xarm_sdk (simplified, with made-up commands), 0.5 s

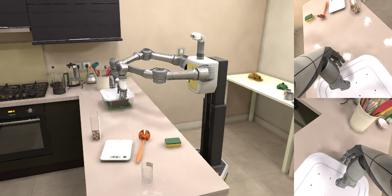R 797 -277 134, 5 47 -88, 8 -88 -47, 60, tips 12 11 134, 25 89 135, 6 85 134, -12 90 132. L 766 -18 134, 18 -44 -88, 15 -87 46, 61, tips 12 -11 134, 25 -91 136, 7 -85 134, -12 -89 131. Base. Camera 980 1879 791, -22 -92 -34, -97 24 -2
right.set_servo_cartesian([797.2, -276.6, 134.0, -151.9, -4.5, 2.9])
right.set_gripper_position(493)
right.move_thumb(12.0, 10.8, 134.3)
right.move_index(25.2, 89.3, 135.3)
right.move_middle(6.5, 85.0, 134.0)
right.move_ring(-11.9, 89.8, 131.5)
left.set_servo_cartesian([765.6, -17.5, 134.0, 152.3, -4.9, 12.5])
left.set_gripper_position(498)
left.move_thumb(12.1, -10.8, 133.9)
left.move_index(24.6, -90.9, 135.7)
left.move_middle(6.7, -84.7, 134.1)
left.move_ring(-11.9, -88.8, 131.3)
base.move(0.0, 0.0, 0.0)

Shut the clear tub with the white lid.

right.set_servo_cartesian([797.4, -279.2, 133.7, -151.7, -4.5, 2.9])
right.set_gripper_position(518)
right.move_thumb(12.3, 11.6, 134.4)
right.move_index(24.6, 90.6, 135.4)
right.move_middle(6.5, 90.9, 135.2)
right.move_ring(-11.3, 91.2, 131.6)
left.set_servo_cartesian([764.8, -14.4, 134.1, 152.2, -4.8, 12.6])
left.set_gripper_position(517)
left.move_thumb(12.2, -11.1, 133.9)
left.move_index(24.6, -90.7, 135.7)
left.move_middle(6.7, -90.0, 135.5)
left.move_ring(-10.9, -92.0, 131.3)
base.move(0.0, -0.1, 0.0)
